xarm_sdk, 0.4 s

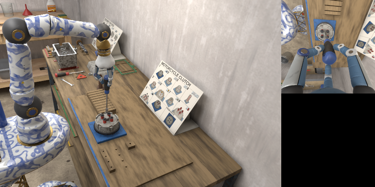R 423 -49 326, 7 -1 -100, 83 -55 6, 29, tips 0 -20 148, 20 13 150, -20 12 150. Base. Camera -36 -923 919, 51 66 -56, 82 -57 7
arm.set_servo_cartesian([422.9, -49.1, 326.4, 176.4, -1.5, 56.4])
arm.set_gripper_position(171)
arm.move_thumb(0.0, -20.0, 147.5)
arm.move_index(20.1, 13.0, 150.3)
arm.move_middle(-19.6, 11.9, 150.0)
base.move(0.0, 0.0, 0.0)

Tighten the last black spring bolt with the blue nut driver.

arm.set_servo_cartesian([412.7, -53.7, 325.7, 174.7, -0.4, 96.9])
arm.set_gripper_position(82)
arm.move_thumb(0.0, -15.1, 145.9)
arm.move_index(14.6, 9.5, 148.6)
arm.move_middle(-14.2, 8.2, 148.1)
base.move(-0.1, 0.0, 0.0)
